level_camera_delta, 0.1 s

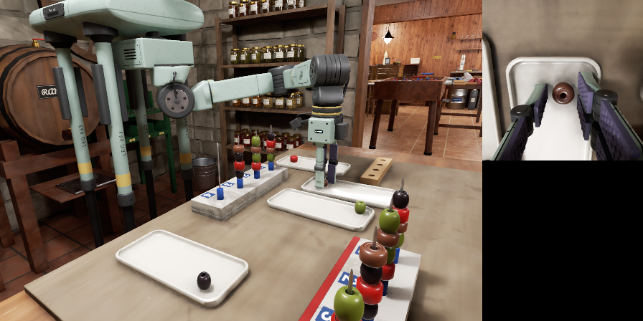R 188 255 674, 0 100 0, 57 0 82, 32. Base. Camera 291, -1 29 96, 100 3 0

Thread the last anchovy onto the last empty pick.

R500500500500501500487
